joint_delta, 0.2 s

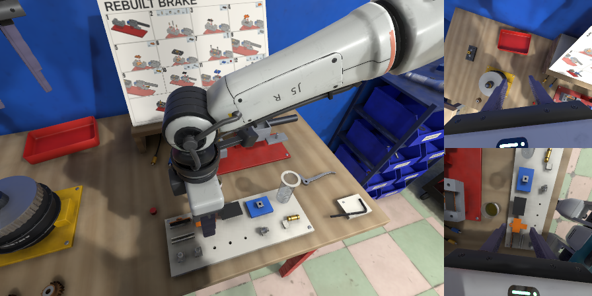R joints 111 3 -112 105 -74 65 -12, 340 37 62, 0 0 -100, -96 -29 0, 66. L joints 123 58 -95 103 -83 108 -92, 455 341 286, 18 18 -97, 70 -71 0, 60. Torso joints 334. Base. Head 0 48. Camera 149 0 482, 67 0 -74, 0 -100 0

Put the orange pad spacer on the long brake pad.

R489496490498488490504500 B500500500 E500500
